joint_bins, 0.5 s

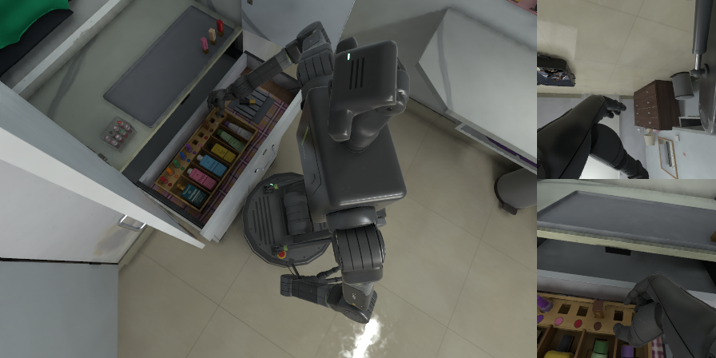R joints -27 55 -8 100 8 -31 107, 327 -443 656, 31 37 -88, 60 -79 -12, 21, tips 15 22 124, 15 72 125, 6 44 74, -10 40 66, -21 39 59. L joints -15 30 -32 68 40 -115 42, -105 309 617, -92 -21 34, 40 -46 80, 96, tips 15 12 123, 21 -106 124, 4 -106 125, -13 -107 122, -28 -104 102. Torso joints 292. Base. Camera 267 235 1815, -11 -28 -95, -99 14 7

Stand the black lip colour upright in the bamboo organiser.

146 133 116 135 153 42 123 55 128 128 128 128 128 128 128 127 129 128 128 128 128 128 128 128 128 128 128 128 128 128 255 128 128 128 128 128 128 128 128 128 128 128 128 128 128 128 128 128 128 128
